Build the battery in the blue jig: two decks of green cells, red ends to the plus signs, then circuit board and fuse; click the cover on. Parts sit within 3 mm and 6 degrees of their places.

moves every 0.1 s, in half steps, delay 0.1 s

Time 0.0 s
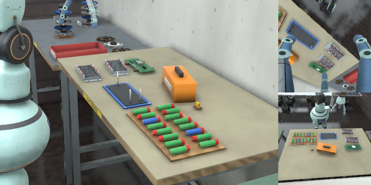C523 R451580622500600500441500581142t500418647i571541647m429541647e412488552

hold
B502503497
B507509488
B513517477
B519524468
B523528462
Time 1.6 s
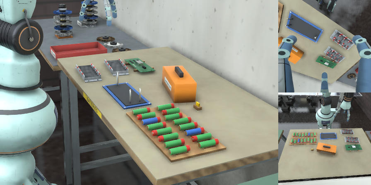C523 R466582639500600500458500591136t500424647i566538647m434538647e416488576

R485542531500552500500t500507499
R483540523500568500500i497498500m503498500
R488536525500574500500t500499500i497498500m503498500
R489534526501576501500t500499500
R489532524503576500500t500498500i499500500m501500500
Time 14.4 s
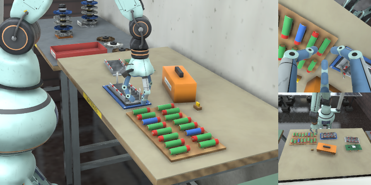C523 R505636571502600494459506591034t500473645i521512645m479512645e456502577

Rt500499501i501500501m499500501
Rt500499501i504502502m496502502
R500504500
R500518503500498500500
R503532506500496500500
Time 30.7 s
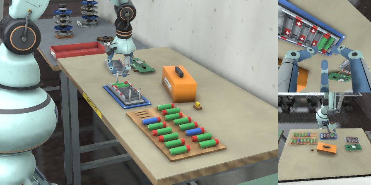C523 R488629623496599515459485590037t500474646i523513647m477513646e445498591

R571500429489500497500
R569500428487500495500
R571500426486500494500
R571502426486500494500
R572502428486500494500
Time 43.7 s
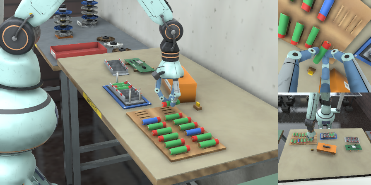C523 R531635574503600494458507591011t500477647i507506644m496506646e470513578

R454446548508500500500
R438472563511498500500
R429492571514500501500
R425500575515500502500
R423500576518500502500
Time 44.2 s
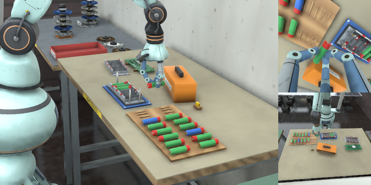C523 R516626589503600503458499591011t500477647i507506644m496506646e456502581

R422500575518500502500
R423500573515500502500
R426500573514500501500
R433504569511500500500
R453526549507500502500
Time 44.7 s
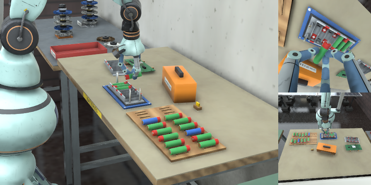C523 R495626610503599516458486590011t500477647i507506644m496506646e444496584

R473546527
R490550509
R497542503
R500524500
hold
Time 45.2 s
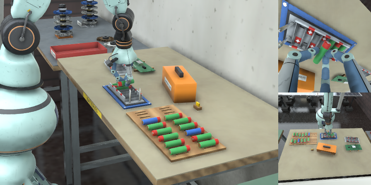C523 R490637615502598518458484589011t500477647i507506644m496506646e449499589

hold
R499510501
R499520501500502497500
R497518500
R493510495
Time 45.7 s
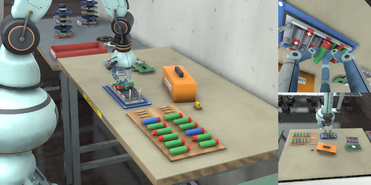C523 R490639616503598519459484590011t500477647i507506644m496506646e451501590

R493506495
R497504500499500501500
R500506503497500508500
R503506503494498514500i492494495
R503504500495498513500t500508496i497497497m504494495
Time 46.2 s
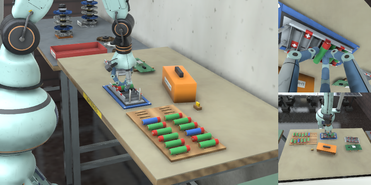C523 R490641616500599517459484590011t500477647i507506644m495506646e453502591

R503504500497500508500t500502498i507503500m492502499
R501502499497500503500t500497500i514507502m483506501
R500500500i516507502m482507501
R500498500500500500500t500497501i514506503m482507502
Rm487506501
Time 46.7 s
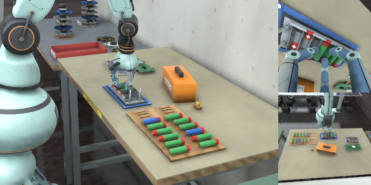C523 R490642615495599514459485590027t500475646i517511645m484510646e455504592

R501498501i506503501m494503500
R501488501m499501500
R500470500m503499500
R503448497i498499500m504498500
R506438492
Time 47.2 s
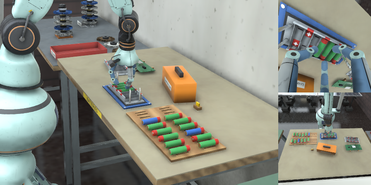C523 R490637615495599514459485590042t500473647i526515647m474515646e453502591

R522452474i497498500
R539474453i498499500
R552490436496500498500
R561498427492500497500
R563500423489500497500
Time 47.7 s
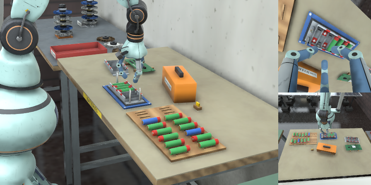C523 R499628604496599513459487590037t500473647i523513647m477513646e449498585

R563502423487500495500
R563502423487500495500
R564500425489500494500
R564500425488500492500
R563502423486500494500
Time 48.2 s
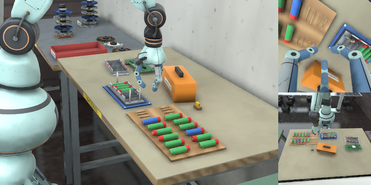C523 R517628583499600503459497591037t500473647i523513647m477513646e457503580

R561502425487500495500
R558506427490500495500
R548522443
R534540460496500498500
R516542479
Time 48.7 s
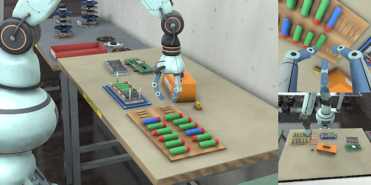C523 R532631564502600495459505591037t500473647i523513647m477513646e466509574

R505534493
R500520500
hold
hold
hold
R500514503500498500500
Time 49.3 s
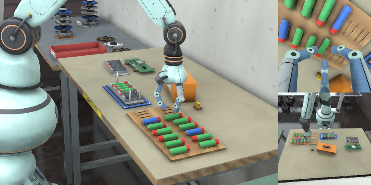C523 R533637562503600494459507591037t500473647i523513647m477513646e471514572

R500530503499496499500
R501536501
R501534499t500506499i495498500m504498500
R501522499
Rt500506500i495497500
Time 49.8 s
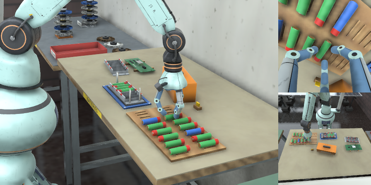C523 R533643563503600493457507590037t500473647i523513647m477513646e475517573

R499500501t500502500i495497500m504498500
R497500503t500499500i496497500m504498500
R498502504i495497500
R498502504i495497499m504498500
Ri495497500m504498501
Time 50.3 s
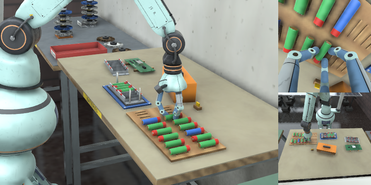C523 R533645563503600493457508590025t500476647i515509647m483510646e475518573

Ri495497500m504498500
Rm504497500
Ri495497500m505497500
Ri494496500m505497500
Ri494496499m505497500
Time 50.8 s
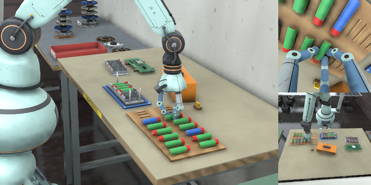C523 R533645563503600493457508590018t500475647i510507648m488507647e475518573

Rm506496499
Ri495496498m506496499
Rt500506498i493494495m505496496
Rt500510496i488492492m509493493
Rt500514495i484489489m513491490
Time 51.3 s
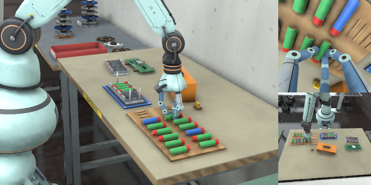C523 R533645563503600493457507590013t500475647i507505648m493506648e475518573

hold
Rt500513495m511490492
Rt500512495
hold
R501498501
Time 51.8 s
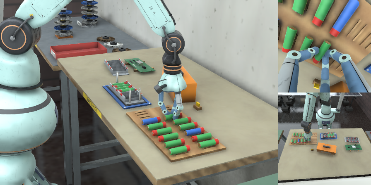C523 R533645563503600493457507590011t500476647i506505648m494506646e475518573

R501486501
R501468499m512491491
R500442500
R497424506
R482428522503500500500
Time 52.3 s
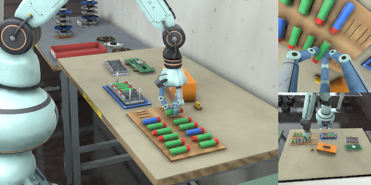C523 R533638563503600493457507590010t500476647i506505647m494505646e471514573

R466442540506500500500
R450466557508500500500
R439486570510500502500
R435498574513500502500
R435500574515502502500
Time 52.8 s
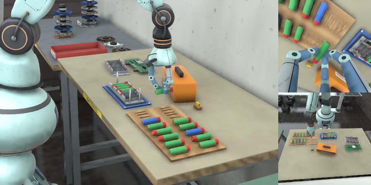C523 R524626573504600498457503590010t500476647i506505647m494505646e458503577

R435500574515502502500
R435500574515500502500i487489490
R435500574515500502500
R436500572514500501500
R439502570511500500500
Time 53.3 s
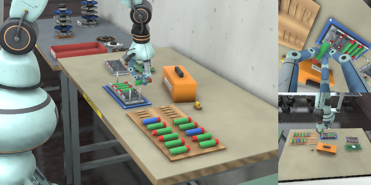C523 R505626596503599512458490590010t500476647i506505647m494505646e448498581

R446506563508500503500
R464528541
R481548520503500500500
R494548508
R499536501
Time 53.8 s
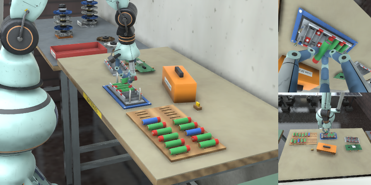C523 R493632610502598518458484589010t500476647i506505647m494504646e447498586

R500520500
hold
hold
hold
R500510500497498503500
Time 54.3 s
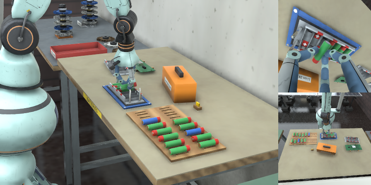C523 R493637610502598519458484589010t500476647i506505647m494504646e451500587

R500518503497494506500
R496516501
R493508498
R494504497
R497504500499500501500
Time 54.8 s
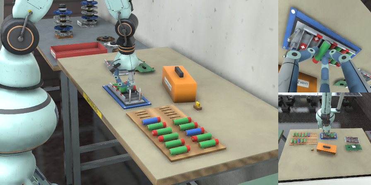C523 R492640611500598517456484588010t500476647i506505647m494504646e454502588

R500506503497498508500t500513495i488489491
R503506503495498513500t500510496i491491493m509494494
R506506500494498511500t500503499i497497498m503498498
R504504499495498507500t500499500i501501500m499501500
R501502499498500504500t500497500i502502500m497502500
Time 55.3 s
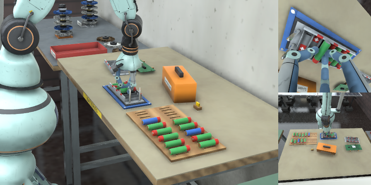C523 R492641611493599514456484588011t500475647i506505647m494505646e457504590

Rt500495500i504502500m496502500
Rt500491499i519509499m486507500
Rt500495500i521510499
Rt500501500m489506501
Rt500507500i506503500m494503501
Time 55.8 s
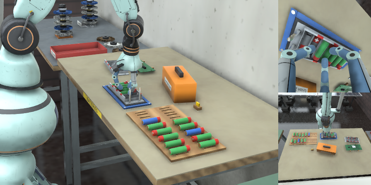C523 R492641611491599513456484588037t500467647i522513646m482511646e457505590

R501496501i499499501m495502501
R500484503
R500468500m498501500
R502448496
R506438486m501500500
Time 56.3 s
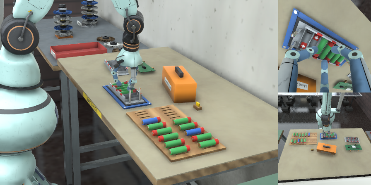C523 R492636611491599513456484588038t500473647i524513647m477513647e455503589

R516454461
R525478439
R533492421496500498500
R536498409493500495500
R536500407492500494500
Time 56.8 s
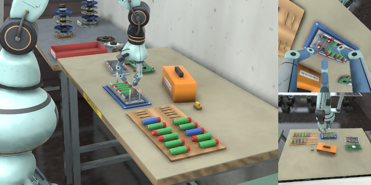C523 R498628596492599512456486589037t500474647i523513647m477513647e450499582

R536500407490502495500
R536502407489502494500
R536502407489502494500
R538500405489500494500
R538500405489500494500
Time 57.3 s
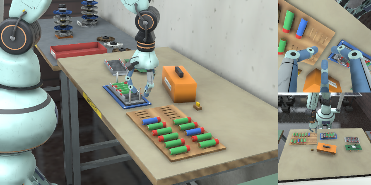C523 R508628570497600504457495590037t500474647i523513647m477513647e453500575

R536502407489502494500
R536502409490502493500
R538502408492502494500
R536506412492502494500
R527526429
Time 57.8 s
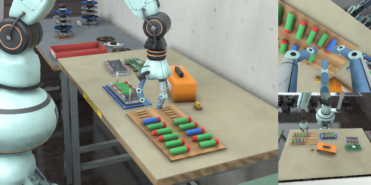C523 R518628544502600497458504591037t500474647i523513647m477513647e459504566

R518542451496500498500
R511544476
R503534494
R499518501
hold
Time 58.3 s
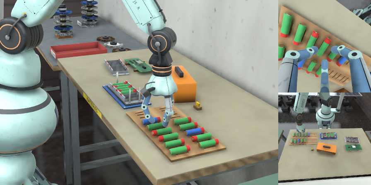C523 R522637535503600494458506591037t500474647i523513647m477513647e466510560

hold
R500502500
R501516501500498500500
R501530504499496501500
R503534503
R501534499t500505500i495497500m505497500
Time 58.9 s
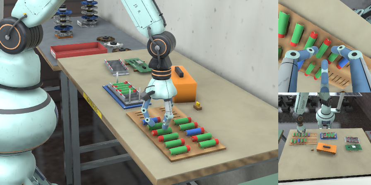C523 R522641536503600494457507590037t500474647i523513647m477513647e469512560

R499522499
R500508500t500505500i495497500
R500502503t500505500i494497500m505497500
Rt500500499i495497500m505497500
R497500503i494497500m505497500
